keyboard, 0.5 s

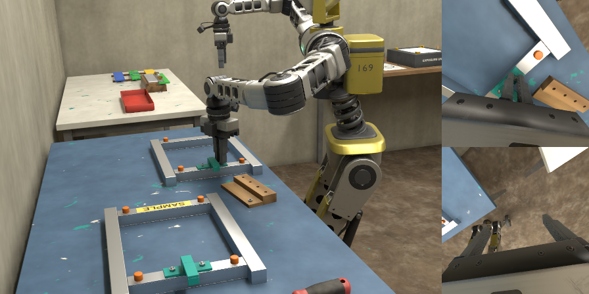R -7 305 2051, 0 100 0, 9 0 100, 110. L -22 480 1389, 0 100 0, 70 0 -72, 9. Base. Camera 533, -1 31 95, 100 5 0

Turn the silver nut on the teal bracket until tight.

L> e47 x9
